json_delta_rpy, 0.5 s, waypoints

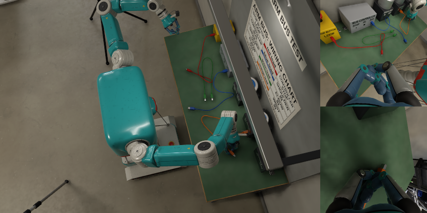R 513 -317 7, 0 -65 -76, -94 -26 23, 8, tips 0 8 111, -17 0 74, 0 29 123, 13 0 96. L 387 363 185, 42 -60 -68, 2 -74 67, 22, tips 0 -6 112, -17 0 76, 0 -41 123, 12 0 97. Base. Camera 248 -586 1577, -4 37 -93, 97 -21 -12

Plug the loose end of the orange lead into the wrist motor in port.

{"right": {"position": {"x": -8.2, "y": -1.5, "z": 23.7}, "rotation": {"roll": 4.5, "pitch": -4.7, "yaw": 0.8}, "grip": 0.00, "thumb": {"thumb_x": 0.0, "thumb_y": 14.1, "thumb_z": -19.3}, "index": {"index_x": 0.2, "index_y": 0.0, "index_z": 5.8}, "middle": {"middle_x": 0.0, "middle_y": -12.7, "middle_z": -4.9}, "ring": {"ring_x": 1.7, "ring_y": 0.0, "ring_z": 1.3}}, "left": {"position": {"x": 0.0, "y": -0.1, "z": 0.1}, "grip": 0.05, "thumb": {"thumb_x": 0.0, "thumb_y": -11.8, "thumb_z": -13.8}, "index": {"index_x": -0.2, "index_y": 0.0, "index_z": 4.1}, "middle": {"middle_x": 0.0, "middle_y": -0.8, "middle_z": -0.3}, "ring": {"ring_x": 1.9, "ring_y": 0.0, "ring_z": 0.4}}}
